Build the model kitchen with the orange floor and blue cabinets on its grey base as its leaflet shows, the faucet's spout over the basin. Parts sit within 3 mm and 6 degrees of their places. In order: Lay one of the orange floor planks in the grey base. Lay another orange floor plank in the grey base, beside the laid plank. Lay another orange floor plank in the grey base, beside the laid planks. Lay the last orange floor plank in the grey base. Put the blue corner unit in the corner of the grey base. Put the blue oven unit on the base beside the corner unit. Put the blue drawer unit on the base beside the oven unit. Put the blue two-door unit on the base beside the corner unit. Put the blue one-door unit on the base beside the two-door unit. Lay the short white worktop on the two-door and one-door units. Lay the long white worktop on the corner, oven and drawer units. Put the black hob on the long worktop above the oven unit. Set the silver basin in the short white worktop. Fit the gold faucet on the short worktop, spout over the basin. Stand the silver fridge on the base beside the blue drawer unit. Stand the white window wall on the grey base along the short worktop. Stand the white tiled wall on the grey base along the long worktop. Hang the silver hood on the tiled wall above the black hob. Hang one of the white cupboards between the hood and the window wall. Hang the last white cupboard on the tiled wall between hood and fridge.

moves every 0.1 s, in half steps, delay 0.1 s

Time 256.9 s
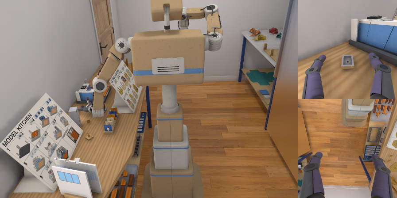C529 R558649708500600500400500508126t500426646i500574647e601572678 L352726657433525570573500569115t500566648i500434649e406657606

Lt500505498
Lt500502499
L501492498t500488500i500512500
L501486498497500497500t500487500
L501482498491500492500t500489499i500511499
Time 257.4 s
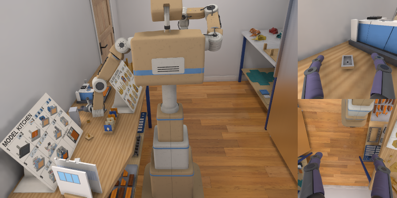C529 R558649708500600500400500508126t500426646i500574647e601572678 L352726657433525570572500569119t500568647i500433647e406657606

L501482498486500486500t500493499i500510499
L500482500481500479500t500494500i500511500
L500482500476500476500t500494500i500512500
L502482501473502473500t500494500i500512499
L502484501470502471500t500493500i500512495
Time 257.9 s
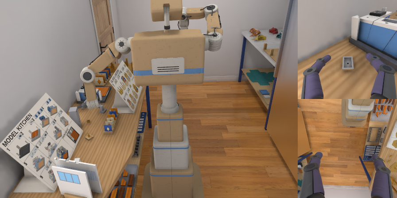C529 R558649708500600500400500508126t500426646i500574647e601572678 L352723657439546564572500569089t500555646i500450647e390640610

L500484503468500469500t500493500i500512489
L499484502467500468500t500492500i500513486
L499484502465502467500t500492496i500511489
L500486500465500467500t500492493i500505494
L497486500464500466500t500492490i500503498
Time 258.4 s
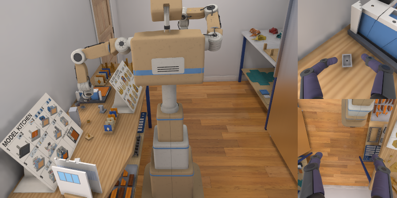C529 R558649708500600500400500508126t500426646i500574647e601572678 L353721657454573550573500568059t500544645i500469633e378614625

L497488500464500466500t500488488i500503500
L496490499464498468500t500490491i500503500
L496490499464498468500t500492495
L494490501467498471500t500502504i500505498
L496492502470498473500t500506504i500501500
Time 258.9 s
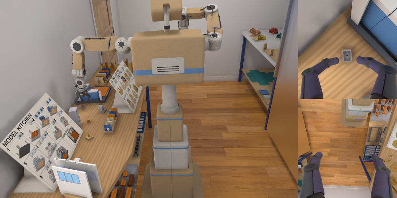C529 R558649708500600500400500508126t500426646i500574647e601571678 L353720657478595523573500568040t500529631i500473631e379598636

L496496502473500476500t500500498
L497496500476500478500i500498501
L500498500483498483500
L501500498490498490500t500497499
L504502495495498496500
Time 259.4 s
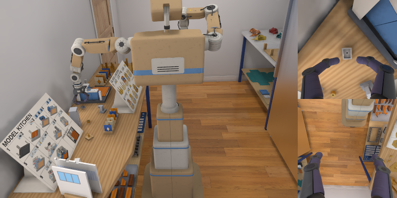C529 R558648708500600500400500508126t500426646i500574647e601571677 L352720658499600502573500569039t500529630i500474631e378602635

L504504495
L504504495
hold
L503498497500500500500
hold
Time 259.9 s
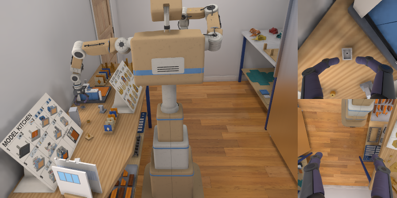C529 R558648708500600500400500508126t500426646i500574647e601571677 L352722658500600500572500569037t500527630i500474631e378606634

hold
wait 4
L504494495
L502492494
hold
L504494495
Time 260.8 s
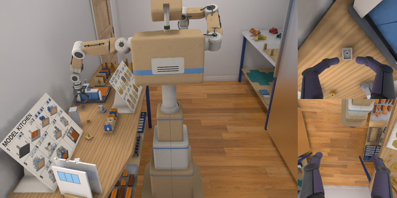C529 R558648708500600500400500508126t500426646i500574647e601571678 L352722658500600500572500569037t500527630i500474631e378606633

hold
hold
L502514494
L503532493
L505536494
L505524497
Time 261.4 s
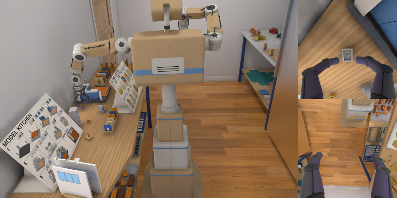C529 R558649708500600500400500508126t500426646i500574647e601571678 L352725657500600500572500569037t500527630i500474631e379611631

L504510498
hold
L504496495
Lt500495500i500506500
Lt500488500i500512500
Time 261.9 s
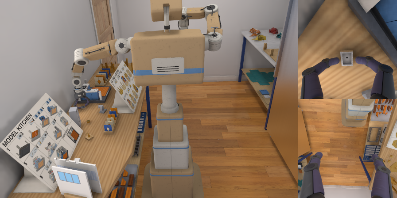C529 R558649708500600500400500508126t500426646i500574647e601571678 L352729657500600500572500569037t500527630i500474631e379617630

hold
Lt500492500i500505500
Lt500503498i500504497
Lt500502497i500507496
R501498496
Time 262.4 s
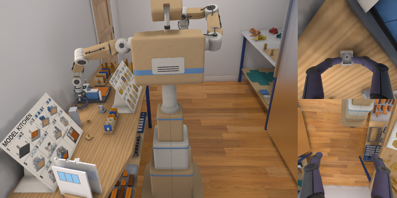C529 R558649708500600500400500508126t500426646i500574647e601571678 L352729657500600500572500569024t500520631i500480632e379617630

Lt500496498i500506498
hold
Lt500494499i500506498
Lt500494498i500508497
Lt500493498i500509497
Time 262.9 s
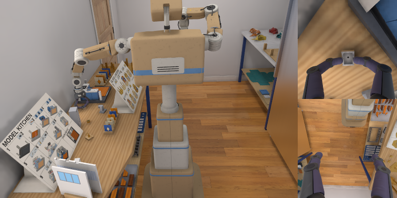C529 R558649707500600500400500508126t500426646i500574647e601572678 L352729657500600500572500569024t500522630i500482630e379617630

Lt500493497i500511496
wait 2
L501484496
L501472496
L503460500500496500500
L504456501500490500500
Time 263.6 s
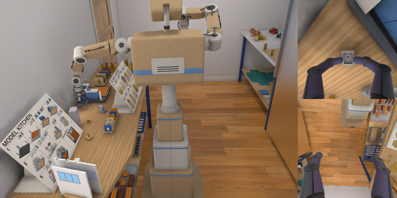C529 R558649707500600500400500508126t500426646i500574647e601572678 L352726657500600500572500569024t500522630i500482631e379614631

L506458502500486500500
L506466499500486500500
L507478498
hold
hold
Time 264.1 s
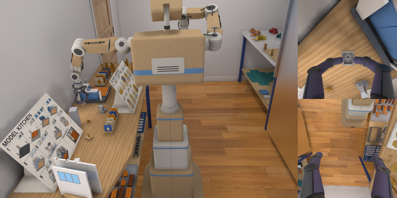C529 R558649708500600500400500508126t500426646i500574647e601572678 L353719658500600500566500576024t500522630i500482631e378602635

hold
R503494497 L503490497
R503480497e494482501 L503478497e500486500
R503462497e494464501 L503460497e500470497
R503450497e494452501 L502446494e500454497
R503444497e493450499 L504440495i500511494e500446500
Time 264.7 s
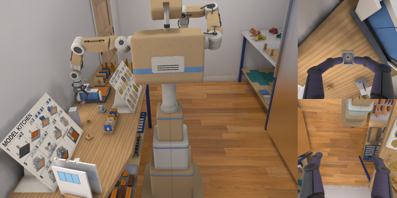C529 R558645708500600500400500508126t500426646i500574647e601568677 L353715658500600500566500576024t500522630i500482631e379598636

R503448497e493454499 L504444495e500452500
R503452497e493456499 L503448497e500458497
R503466497e495464503 L504462495e498476490
R503482497e496480505 Le499494489
hold
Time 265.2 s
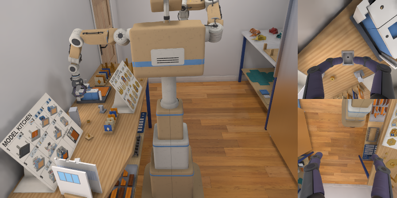C529 R558633708500600500400500508126t500426646i500574647e601556677 L353703658500600500566500576024t500522630i500482631e378586635

hold
hold
hold
L504486521502490501500
L505482548502478501500
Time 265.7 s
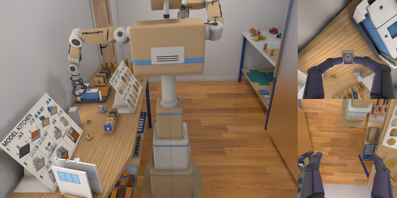C529 R558632708500600500400500508126t500426646i500574647e601555677 L353703658500600500566500575024t500522630i500482631e378586635

L509480569502462501500
L517484575500450500500
L529490582498442499500
L538496593498438499500
L536502586500448500500
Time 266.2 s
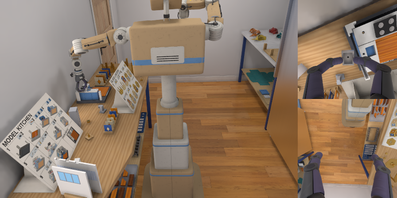C529 R558632708500600500400500508126t500426646i500574647e601555677 L355700676500600501535500594024t500522630i500482631e381603636

L530506562500466500500
L518506532499484502500
hold
L503498497502498501500
hold
